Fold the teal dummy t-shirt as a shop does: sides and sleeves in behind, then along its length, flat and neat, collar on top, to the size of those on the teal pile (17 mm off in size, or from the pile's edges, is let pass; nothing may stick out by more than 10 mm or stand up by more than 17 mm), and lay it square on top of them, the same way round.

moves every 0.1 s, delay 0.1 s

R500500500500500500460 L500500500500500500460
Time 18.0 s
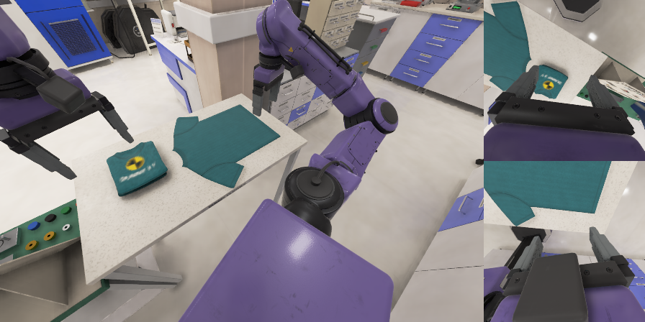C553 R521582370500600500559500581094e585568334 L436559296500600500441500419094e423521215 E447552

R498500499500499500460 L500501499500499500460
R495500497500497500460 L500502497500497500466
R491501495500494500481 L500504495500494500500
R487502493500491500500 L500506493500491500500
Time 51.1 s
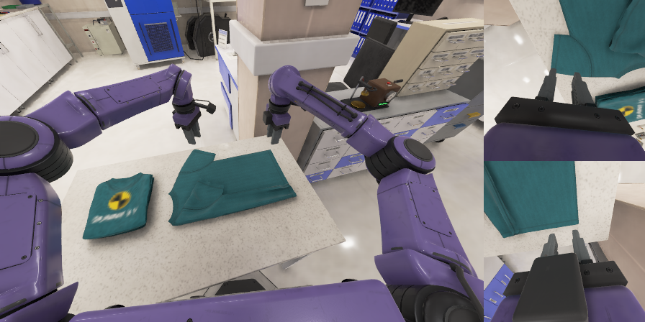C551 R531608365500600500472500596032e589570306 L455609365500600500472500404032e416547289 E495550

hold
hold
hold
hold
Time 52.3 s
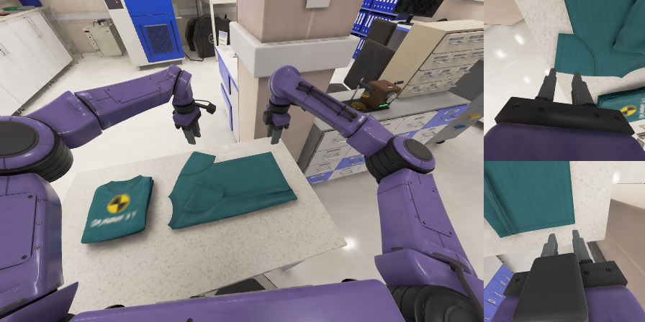C550 R531609366500600501472499596032e589571307 L455609365500600500472500404032e416548291 E495550

R499520505 L495520504
R498524506 L495524504
R499526506 L496525504
R499526504500501500500e497516501 L496526503
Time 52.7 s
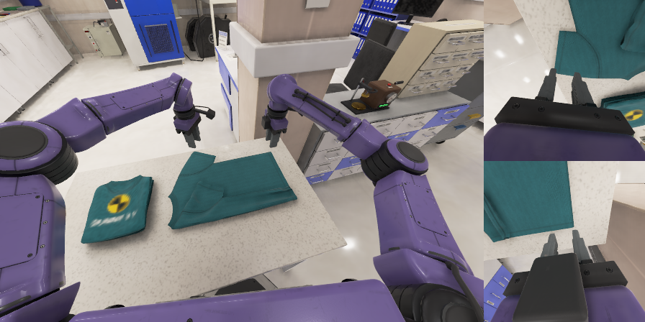C550 R530616368500600500472500596032e588574308 L454617366500600500472500404032e416551292 E495550

R499526503 L497526503
R500526502 L498527502
R500527502 L499526501
R500526501 L499526500
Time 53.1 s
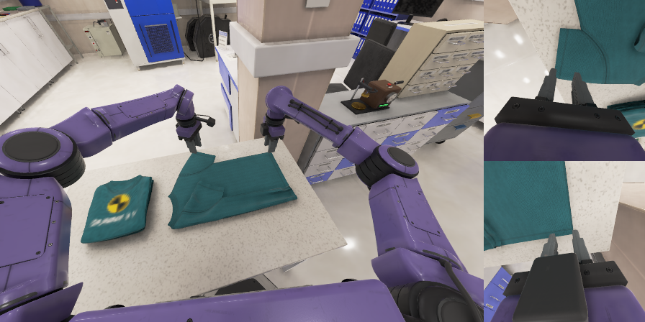C550 R530625369500600500473500596032e588579308 L453625367500600500472500404032e415556293 E495550

R500525500500500500500 L500524500
R500521500 L500521499
R500515500e499511499 L500516500
R500509500e500507499
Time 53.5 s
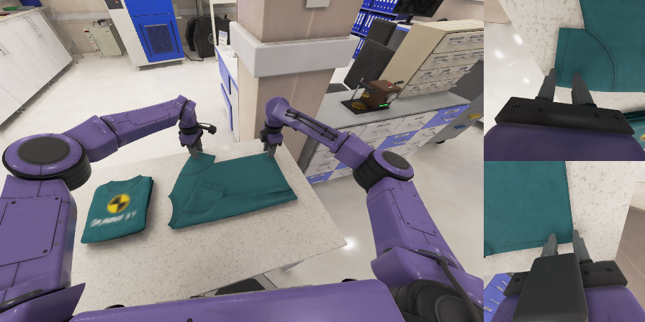C550 R530633369500600500473500596032e587583308 L453633367500600500472500404032e415559294 E495550

Re499505500
hold
hold
hold
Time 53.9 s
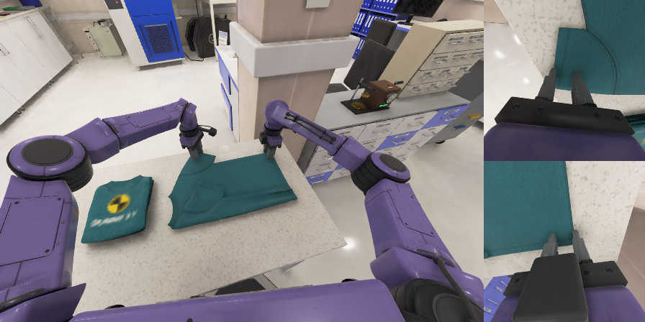C550 R530634369500600500473500596032e587584308 L453634367500600500472500404032e415560295 E495550

L500501500
R499501499 L500502500
L500503500
R500502500 L500503500
L500504500
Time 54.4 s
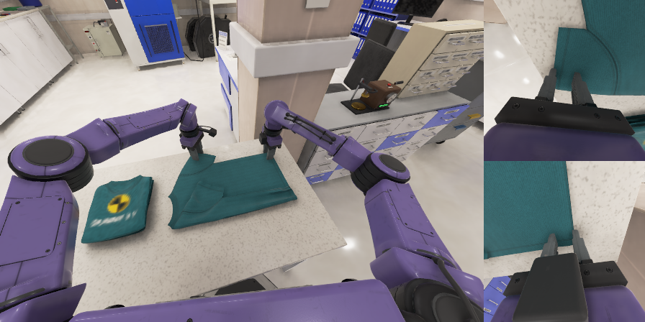C550 R530635369500600500473500596032e587584308 L453635367500600500472500404032e415560295 E495550

R500502500 L500504499
L500504500
R500502500
R500502500
R500503501
hold
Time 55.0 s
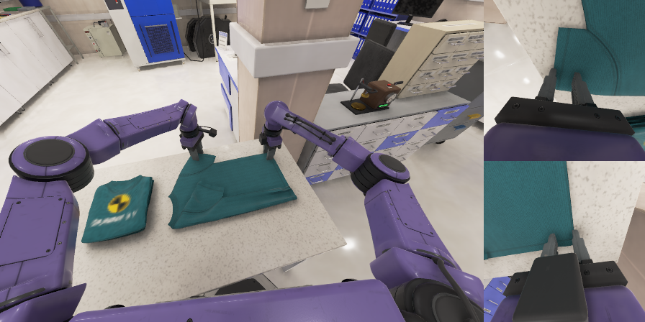C550 R530635369500600500473500596032e587585308 L453635368500600501472501404032e415561295 E495550

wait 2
R500503499500500500490 L500504498499499500490
R501503496 L499504496
R502503495 L498504494
hold
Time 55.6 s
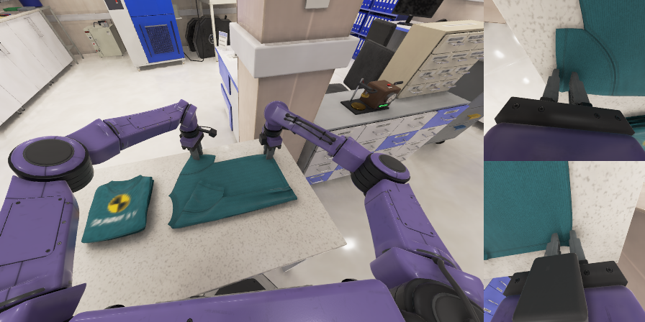C550 R530635369500600500473500596022e588585308 L453635367500600500473501404022e415561295 E495550

hold
hold
R500503501499500500504
L500504500499500500504
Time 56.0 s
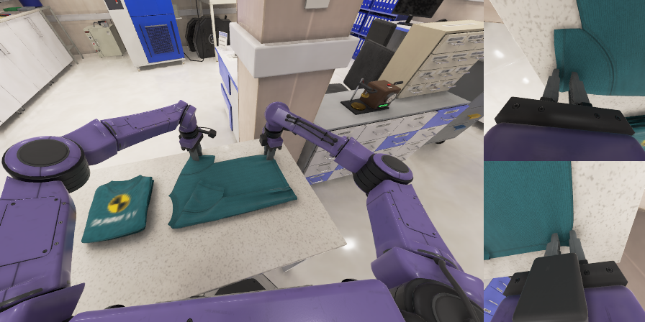C550 R530635368500600500473499596024e589584307 L452635366500600500473501404022e414560294 E495550

R500503500500500500497
hold
L499504500499501500497
hold
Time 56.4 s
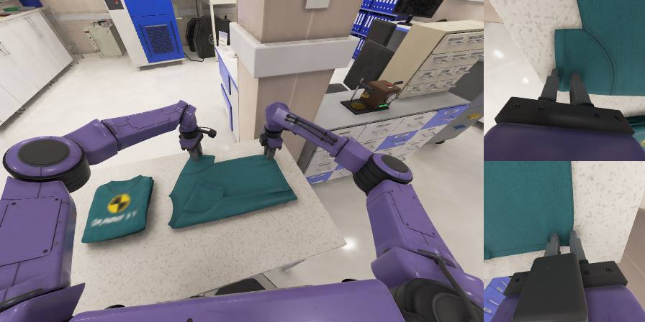C550 R530635368500600500473500596023e589584307 L452635366500600500473500404026e414560295 E495550

hold
hold
R500503500500500500490 L499504499500499500490
R501503498 L499504497
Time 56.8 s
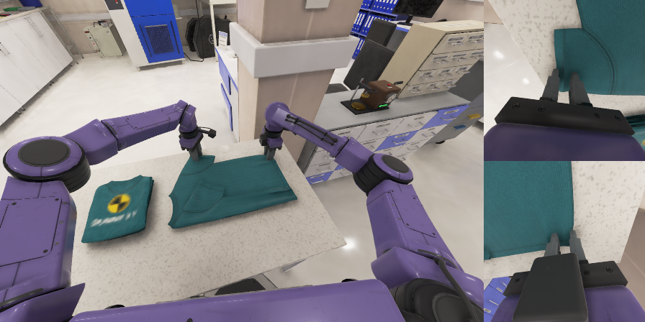C550 R530635368500600500473499596013e589584307 L452635366501600500472500404013e414560294 E495550

R502503497500500500497 L498504495500500501497
R502503497
R501504498
L499504499499500500500
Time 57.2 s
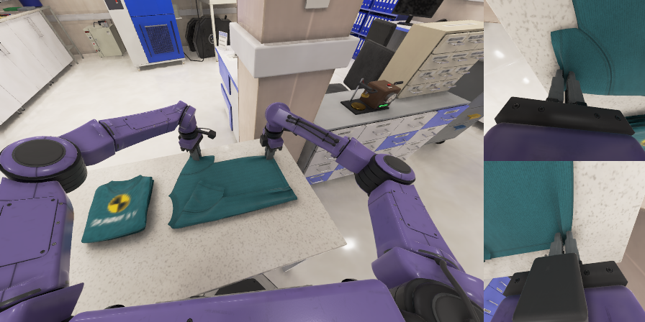C550 R531635367500600501472499596010e590584307 L452635365500600501472501404010e412560294 E495550

hold
hold
R500503500499500500495 L499504499499500500495
R501503499499500500495 L499504498499500500495
R501504498 L499504497
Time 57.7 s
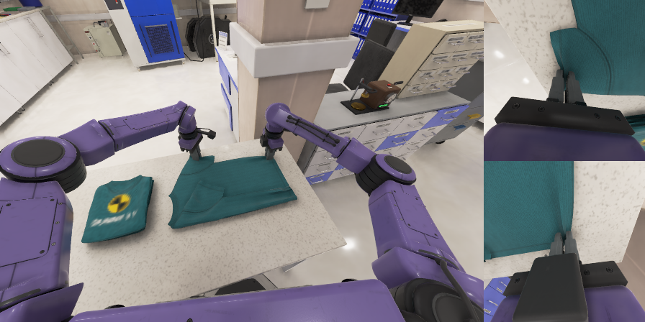C550 R531635367500600500472499596005e590584307 L452635365500600500472500404005e412560294 E495550

R501503498
hold
R501503499500500499490 L499504499500500500490
R501504500
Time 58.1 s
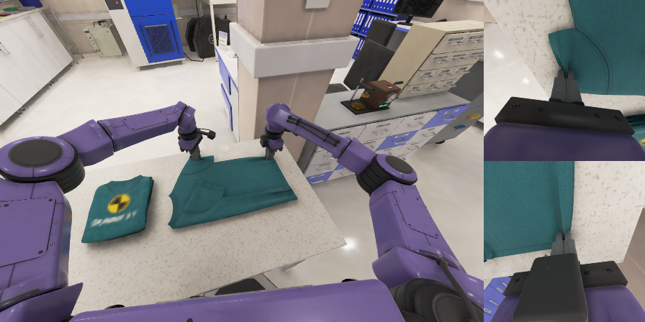C550 R531635366499600500472499596005e591584307 L452635364500600500472500404005e412559293 E495550

hold
R501504500499500500500
hold
hold
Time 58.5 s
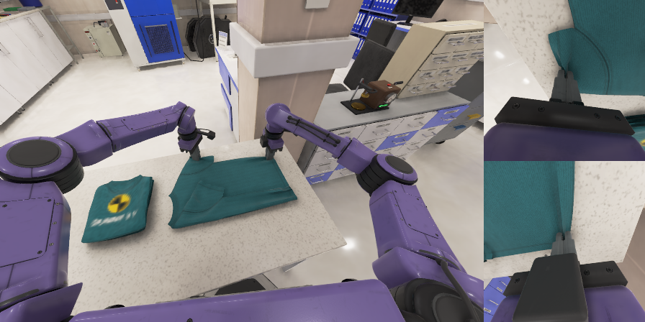C550 R531635366500600501472499596005e591584307 L452635364501600501472501404004e411559293 E495550

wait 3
R500503500 L499502500499498501500
R500502500499501499500 L499499500499496501500
R501501500 L500494499499494501500
R501500500 L500489498499493501500
